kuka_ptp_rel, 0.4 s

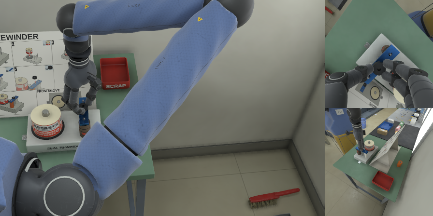R joints 127 34 -116 132 -67 20 40, 559 -128 147, -1 0 -100, -81 58 0, 18, tips 0 -23 176, 15 18 178, -15 17 178. Torso joints 565. Camera -440 -446 1203, 70 4 -71, 12 -99 7

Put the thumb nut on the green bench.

PTP_REL {A1 0.99, A2 -0.36, A3 -1.64, A4 0.06, A5 1.60, A6 -0.04, A7 -41.49}
GRIP(4.0)
SET_torso({t1 2.2})
